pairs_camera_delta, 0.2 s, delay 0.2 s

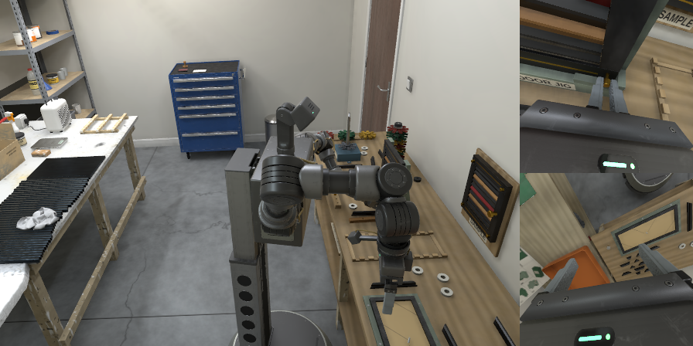R 301 278 943, 5 87 49, 22 -49 84, 110. L 642 163 1983, 89 39 23, 1 50 -87, 12. Base. Camera 2001, -5 -87 -49

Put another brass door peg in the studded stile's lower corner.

R: position x=+0 y=+0 z=+0 | L: position x=+6 y=-1 z=-1 rotation rx=+0.0 ry=+0.1 rz=-0.1 grip=-12 | base forward=+0 left=+0 turn_left=+0.0
